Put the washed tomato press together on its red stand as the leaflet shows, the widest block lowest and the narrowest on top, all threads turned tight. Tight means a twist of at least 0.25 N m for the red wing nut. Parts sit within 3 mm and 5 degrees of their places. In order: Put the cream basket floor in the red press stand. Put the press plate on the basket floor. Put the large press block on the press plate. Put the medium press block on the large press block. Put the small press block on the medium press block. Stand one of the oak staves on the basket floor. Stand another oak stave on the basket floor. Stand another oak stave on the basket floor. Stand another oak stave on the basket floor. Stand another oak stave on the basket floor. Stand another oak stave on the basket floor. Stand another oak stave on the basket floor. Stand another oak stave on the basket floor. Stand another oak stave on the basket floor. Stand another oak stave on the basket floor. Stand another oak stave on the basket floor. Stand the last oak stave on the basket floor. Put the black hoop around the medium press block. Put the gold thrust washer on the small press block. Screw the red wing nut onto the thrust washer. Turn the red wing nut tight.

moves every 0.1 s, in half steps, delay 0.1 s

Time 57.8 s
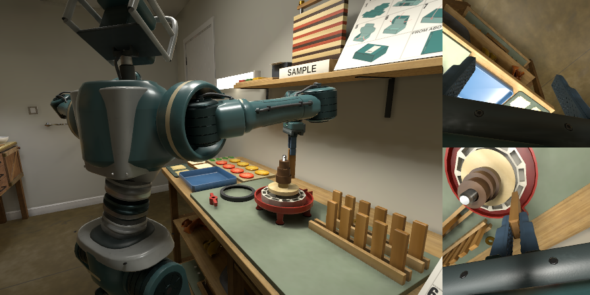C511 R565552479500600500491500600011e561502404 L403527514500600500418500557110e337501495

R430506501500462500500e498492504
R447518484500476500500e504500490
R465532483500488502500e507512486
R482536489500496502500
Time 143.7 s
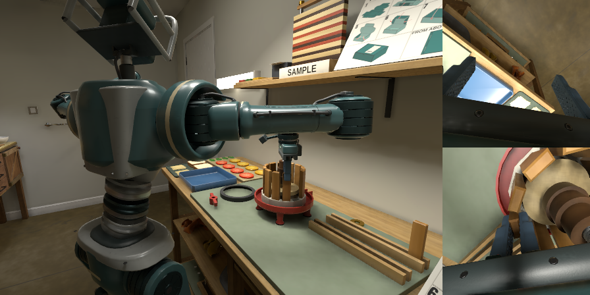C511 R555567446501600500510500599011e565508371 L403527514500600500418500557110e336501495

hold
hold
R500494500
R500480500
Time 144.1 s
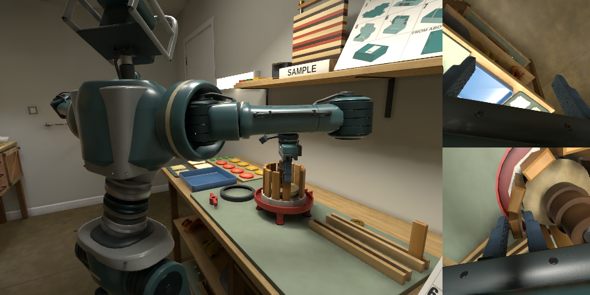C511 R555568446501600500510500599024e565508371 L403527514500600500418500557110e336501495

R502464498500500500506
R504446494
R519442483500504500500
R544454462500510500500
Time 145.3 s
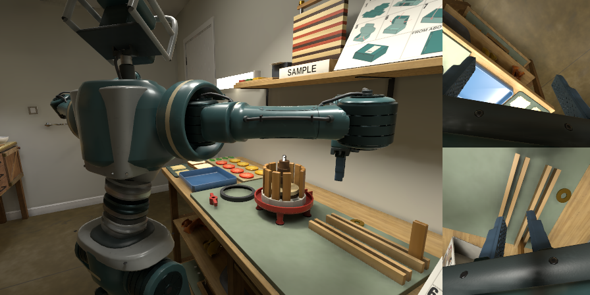C511 R587558419500600501554499584030e559508347 L403527514500600500418500557110e336501495

R593530418498546498500
R593530420500544500500
R587528424500538498500
R577526433500526498500
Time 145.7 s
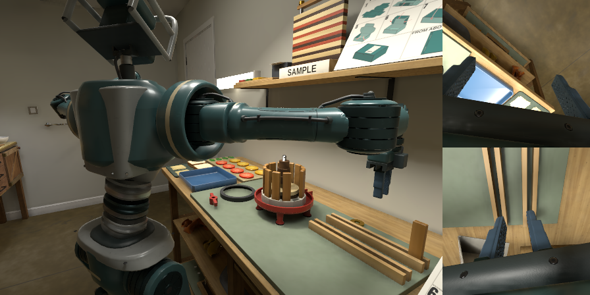C511 R610565399500600501583499556030e557510344 L403527514500600500418500557110e336501495

R562520447500514498500
R543512466500506498500
R525506483e505494512 Le500500498
R508502494
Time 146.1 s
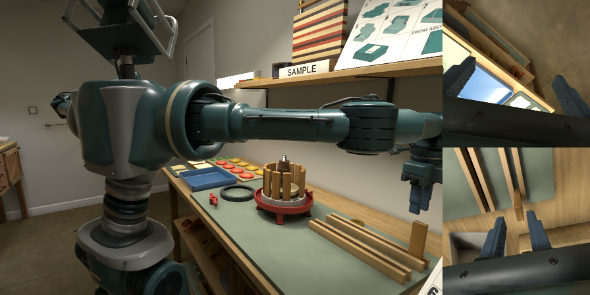C511 R624570387501600501590499544030e559510347 L403527514500600500418500557110e336501495

hold
hold
hold
hold
R500516502500500502500
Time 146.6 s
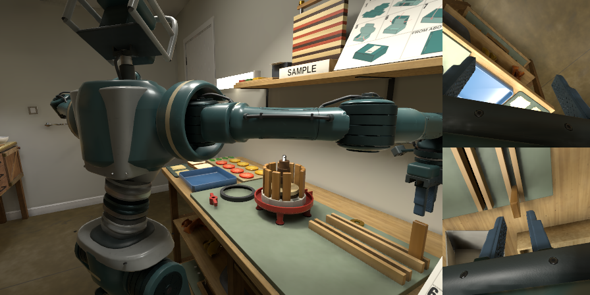C511 R625570386501600501589498545030e559510347 L403527514500600500418500557110e336501495

R500532502
R498548502
R498554502
R500544500
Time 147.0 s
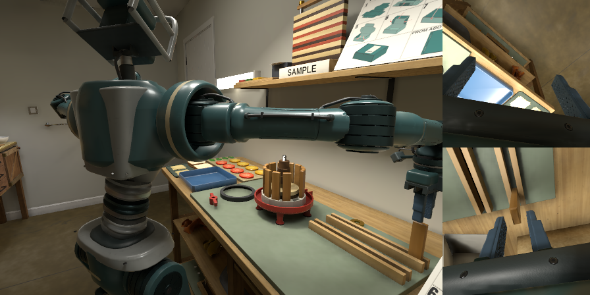C511 R625576386500600501589499545030e560511348 L403527514500600500418500557110e336501495

R500528500500500500470
R500514500
hold
hold
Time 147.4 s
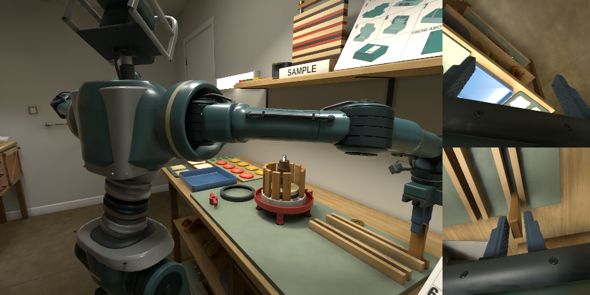C511 R625583386500600501590500545018e560512350 L403527514500600500418500557110e336501495

hold
hold
R500498500
R500488500
R500474500
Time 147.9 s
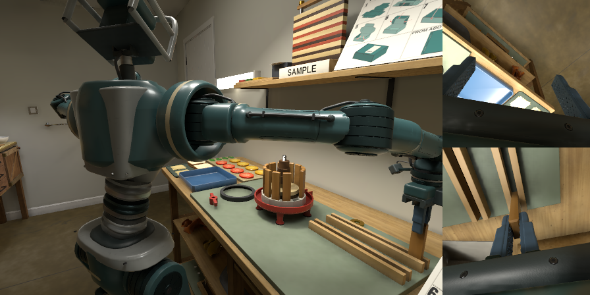C511 R625583386500600501590500545011e560512350 L403527514500600500418500557110e336501495

R498454502
R494440504500502500500
R477438517500508500500
R455444534500518500500
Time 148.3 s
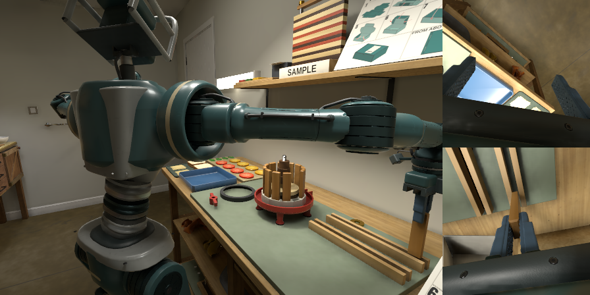C511 R624574387500600501590499544011e559510348 L403527514500600500418500557110e336501495

R432452551500536500500
R415458561500554500500
R409464568500568500500
R407468572500574502500
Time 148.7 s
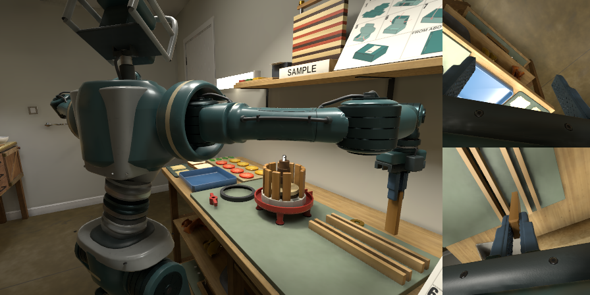C511 R611563396501600501598498520011e557509342 L403527514500600500418500557110e336501495

R409472576500576502500
R413476582500576502500
R418480589500576502500
R422484591500578500500e522484551 Le502500500
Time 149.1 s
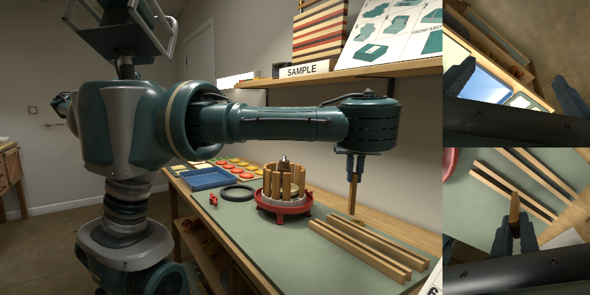C511 R591556412501600500594499466011e558509344 L403527514500600500418500557110e336501495

R426488595500578500500
R432490597502574500500
R436500593500560500500
R442506584500546500500
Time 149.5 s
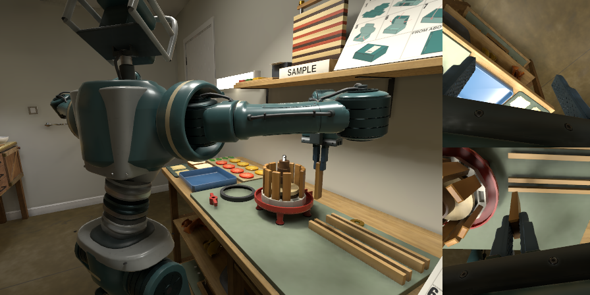C511 R575553433501600500561500421011e563506358 L403527514500600500418500557110e337501495

R457516564502528500500
R472526541502514500500
R487530519
R498524506
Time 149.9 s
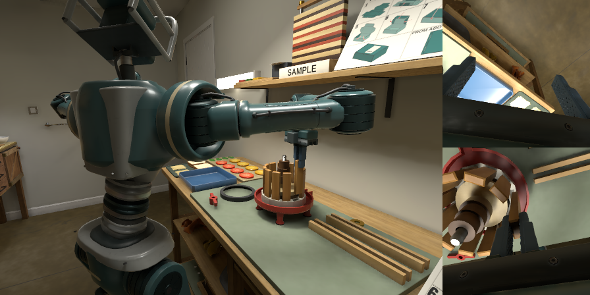C511 R565557447501600500541500409011e565505371 L403527514500600500418500557110e337501495

R500514500
hold
hold
hold
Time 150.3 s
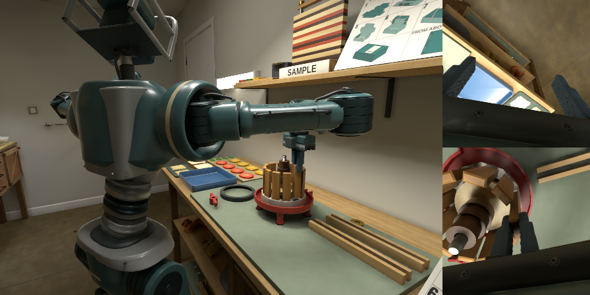C511 R564560448501600501541500409011e565506371 L403527514500600500418500557110e336501495

R502502500
R500506500
R500510500
R498512502500502500500
R500510502
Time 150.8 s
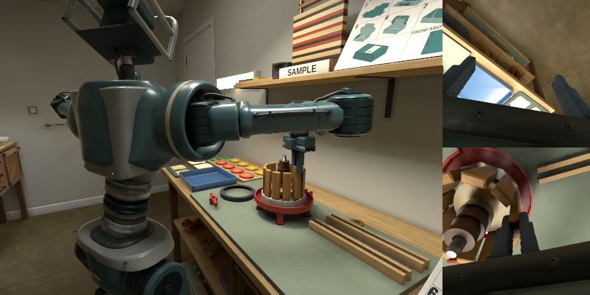C511 R564562448501600501541500409011e565507371 L403527514500600500418500557110e336501495

R500510500
R500510500
R500510500
R500510500
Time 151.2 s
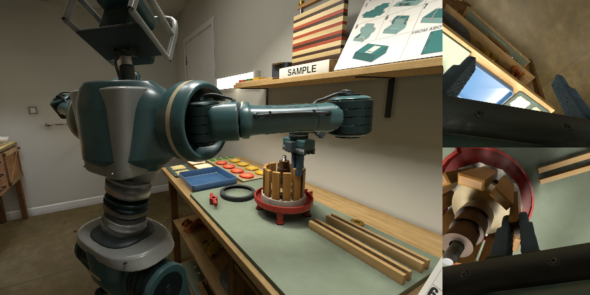C511 R564564448501600501540500408011e565508372 L403527514500600500418500557110e336501495

R500510500
R500510500
R500510500
R500510500
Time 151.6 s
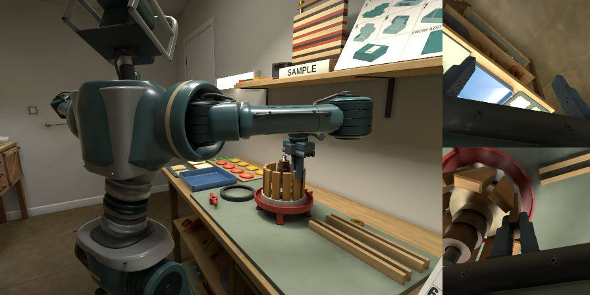C511 R564566448501600501540500408011e565508372 L403527514500600500418500557110e336501495

R500508500
hold
hold
R500500500500500500513
hold
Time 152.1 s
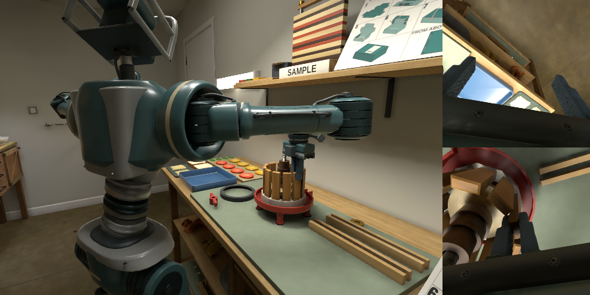C511 R564568448501600501540500408011e565509372 L403527514500600500418500557110e336501495

hold
hold
R500496500
R500484500
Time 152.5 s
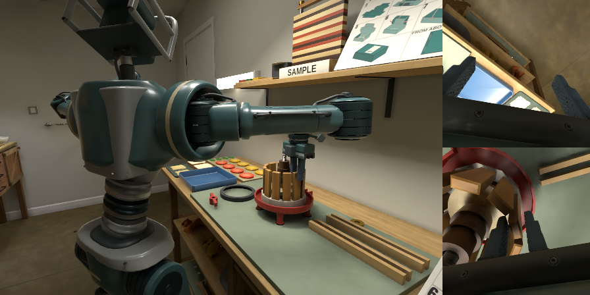C511 R564568448501600501540500408024e565509372 L403527514500600500418500557110e336501495

R498466500500500500511e500484502
R494444502e498476500
R482432505500498500500 Le500498498
R458442510500496500500
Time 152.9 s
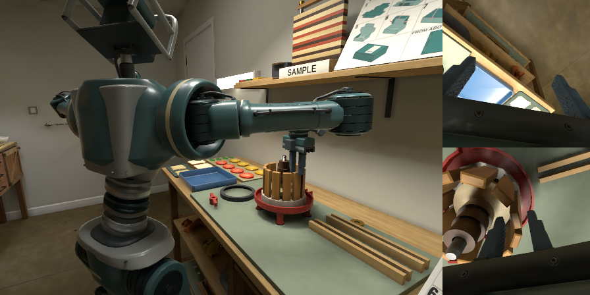C511 R564562448501600501540500408032e565506372 L403527514500600500418500557110e336501495

R439458527500494500500
R424480551498492500500
R419488575500490500500
R418496591500486502500
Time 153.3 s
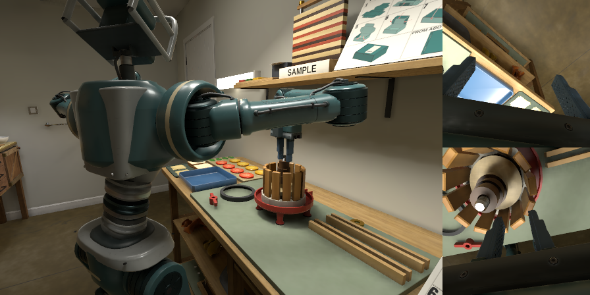C511 R552551454501600501544500410035e565501379 L403527514500600500418500557110e336500495

R422506599500484502500
R428524601500484500500
R438546596500486500500
R455576580502486500500
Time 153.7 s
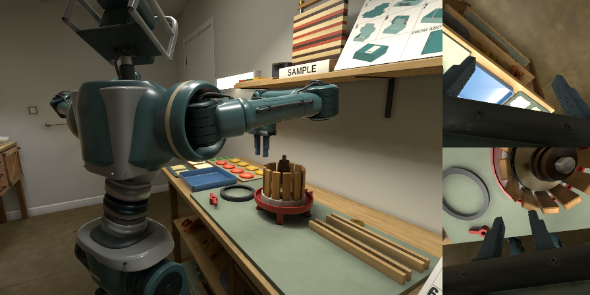C511 R534552474501600500554500416035e561501403 L403527514500600500418500557110e336500495

R473600565502486500500
R490618548502486500500
R501622536502486500500
R505612528502490500500
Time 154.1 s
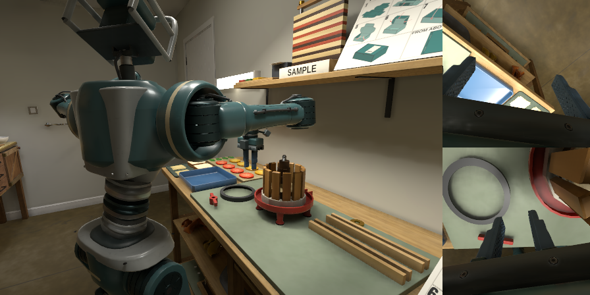C511 R527572489500600500562500422035e554510419 L403527514500600500418500557110e336500495

R505592522
R503564516
R504536510500498500500
R502516502
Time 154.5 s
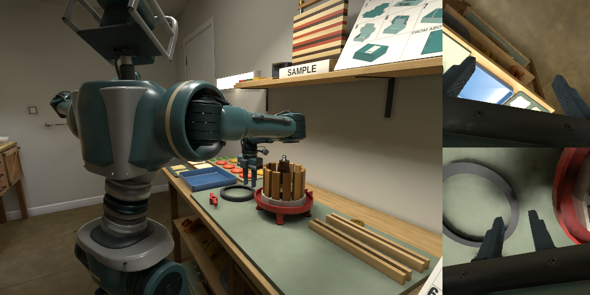C511 R527591494500600500566500424035e550520424 L403527514500600500418500557110e336500495

hold
hold
R502500500
R502504500
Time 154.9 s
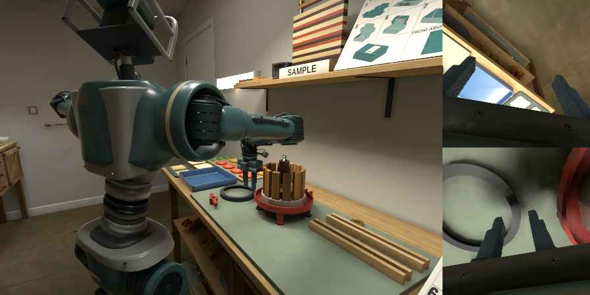C511 R527594495500600500566500425035e549521424 L403527514500600500418500557110e336500495

R500516502
R500530502502500498500
R500546502
R502550502
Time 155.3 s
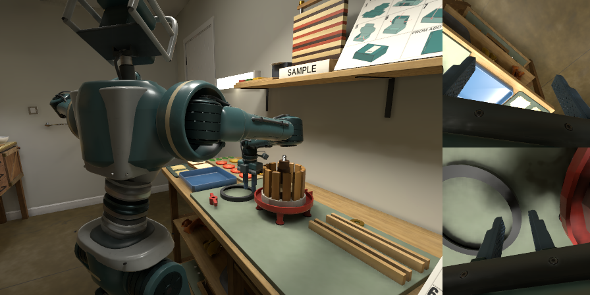C511 R527597495500600501566501425035e549523425 L403527514500600500418500557110e336500495

R500540500
R500524500502502500465
hold
R502502500500500500500
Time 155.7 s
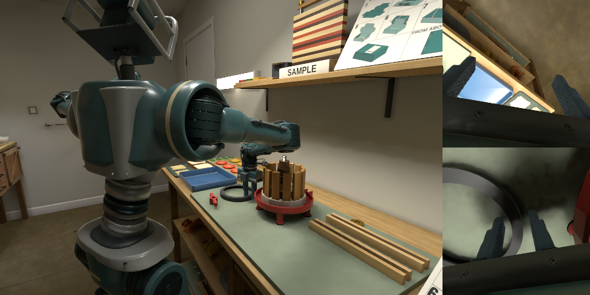C511 R527606495500600502566501425033e547528425 L403527514500600500418500557110e336500495

hold
R500500500
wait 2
R500496500
R500488500
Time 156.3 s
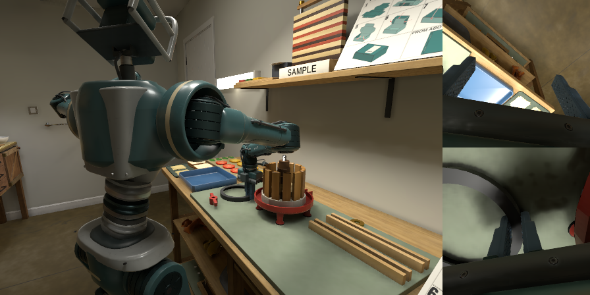C511 R528606495500600502566501425015e547528425 L403527514500600500418500557110e336500495

R500470500
R500448500
R504420496e518456491
R508396492e523442485
